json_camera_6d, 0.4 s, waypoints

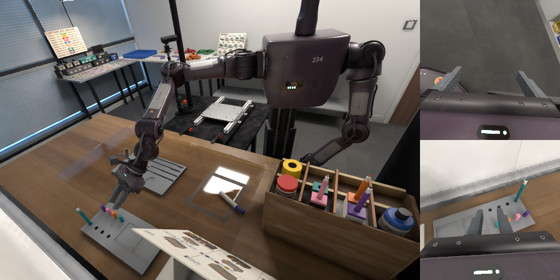R -327 215 660, -53 85 -1, -69 -42 59, 28. L 714 218 1203, 75 44 50, 50 13 -86, 110. Base. Camera 1576, -10 -80 -60
{"right": {"position": [-0.327, 0.215, 0.660], "rotation": [-0.496, -0.316, -0.809, -0.690, -0.422, 0.588], "gripper": 0.028}, "left": {"position": [0.714, 0.218, 1.203], "rotation": [0.440, -0.890, 0.119, 0.497, 0.131, -0.858], "gripper": 0.110}, "base": [0.000, 0.000, 0.000]}

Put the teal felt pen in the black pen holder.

{"right": {"position": [-0.442, 0.237, 0.703], "rotation": [-0.513, -0.497, -0.699, -0.516, -0.473, 0.715], "gripper": 0.028}, "left": {"position": [0.714, 0.218, 1.203], "rotation": [0.440, -0.890, 0.119, 0.497, 0.131, -0.858], "gripper": 0.110}, "base": [0.000, 0.000, 0.000]}
